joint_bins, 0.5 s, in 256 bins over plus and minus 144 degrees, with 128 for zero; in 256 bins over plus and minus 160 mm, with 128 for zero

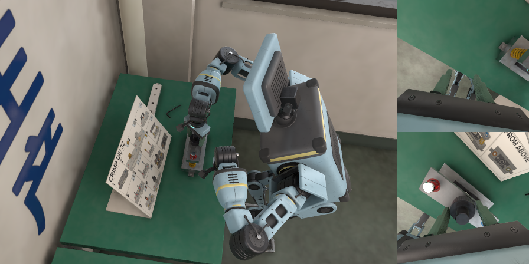R joints 143 10 -95 90 -70 89 28, 477 15 972, 0 1 -100, 77 -63 0, 60. L joints 151 57 -95 133 -66 93 95, 357 222 977, 0 1 -100, 31 -95 -1, 49. Torso joints 327. Base. Camera 446 909 2260, 1 -59 -81, -99 -11 6

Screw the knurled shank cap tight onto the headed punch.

124 128 133 128 124 132 74 139 128 128 128 128 128 128 128 114 128 128 128 128
